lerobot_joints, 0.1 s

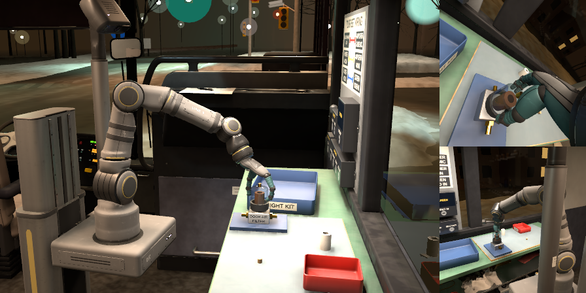R joints -78 6 -51 113 -34 42 69, 462 141 968, -1 0 -100, 94 -34 -1, 59, tips 12 4 105, 18 75 105, 4 75 105. Torso joints 488. Base. Camera 714 -1182 1424, -27 94 -22, 96 27 0
{"j1.pos": -77.5, "j2.pos": 5.5, "j3.pos": -50.9, "j4.pos": 113.5, "j5.pos": -33.6, "j6.pos": 42.3, "j7.pos": 68.9, "grip.pos": 73, "thumb_x.pos": 12.1, "thumb_y.pos": 3.5, "thumb_z.pos": 104.8, "index_x.pos": 17.6, "index_y.pos": 75.1, "index_z.pos": 105.3, "middle_x.pos": 3.7, "middle_y.pos": 75.0, "middle_z.pos": 105.3, "t1.pos": 487.9, "forward.pos": 0.0, "left.pos": 0.0, "turn_left.pos": 0.0}

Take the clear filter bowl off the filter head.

{"j1.pos": -77.2, "j2.pos": 22.8, "j3.pos": -52.7, "j4.pos": 98.9, "j5.pos": -21.2, "j6.pos": 63.5, "j7.pos": 92.1, "grip.pos": 73, "thumb_x.pos": 12.1, "thumb_y.pos": 3.3, "thumb_z.pos": 104.8, "index_x.pos": 17.3, "index_y.pos": 75.0, "index_z.pos": 105.3, "middle_x.pos": 2.9, "middle_y.pos": 75.5, "middle_z.pos": 105.2, "t1.pos": 488.4, "forward.pos": 0.0, "left.pos": 0.1, "turn_left.pos": 0.0}
